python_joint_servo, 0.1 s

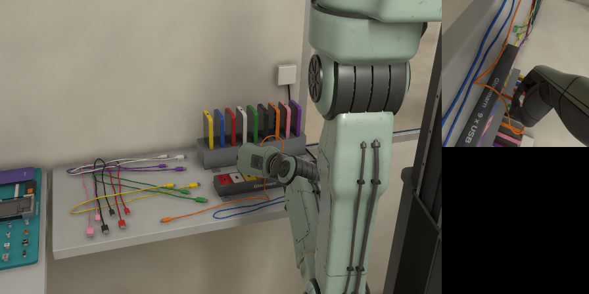R joints 87 -10 118 30 -38 -107, 151 -539 924, -27 -90 -35, 95 -30 1, 0, tips 23 49 130, 25 63 132, 8 54 75, -14 52 67. Torso joints 645. Camera 285 672 1612, -2 -88 -47, -100 2 -1
arm.servo_j([1.522, -0.172, 2.053, 0.528, -0.667, -1.863])
arm.gripper.move(0.000)
arm.move_thumb(0.023, 0.049, 0.130)
arm.move_index(0.025, 0.063, 0.132)
arm.move_middle(0.008, 0.054, 0.075)
arm.move_ring(-0.014, 0.052, 0.067)
torso.move(0.645)

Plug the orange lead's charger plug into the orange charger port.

arm.servo_j([1.523, -0.171, 2.067, 0.521, -0.679, -1.853])
arm.move_thumb(0.028, 0.079, 0.107)
arm.move_index(0.032, 0.035, 0.108)
arm.move_middle(0.008, 0.055, 0.076)
